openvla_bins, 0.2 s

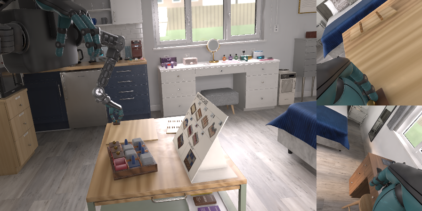R -189 -128 613, 7 96 28, 91 6 -41, 96, tips 15 -12 123, 21 106 124, 4 106 125, -13 107 122. L -275 98 1743, 5 96 26, -100 7 -7, 9, tips 15 -30 124, 24 -54 125, 6 -54 125, -10 -41 65. Base. Camera 590, -7 -96 -28

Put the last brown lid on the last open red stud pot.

128 128 128 128 128 128 255 128 128 128 128 128 128 128 128 128 128 128 128 127 114 125 128 128 128 0 128 126 128 128 129 128 128 129 128 128 128 127 128 128 128
